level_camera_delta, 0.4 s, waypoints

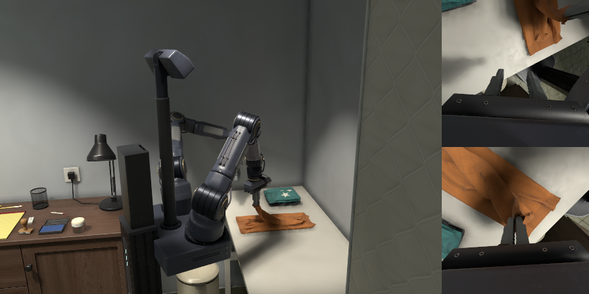R 151 820 1789, 6 100 6, -72 8 -68, 3. L 66 771 1986, 7 92 -38, -32 -34 -88, 42. Base. Camera 1702, -1 29 96, 100 3 0

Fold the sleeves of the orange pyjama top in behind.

R478538488501518497503 L500500504502503499503 B500500500
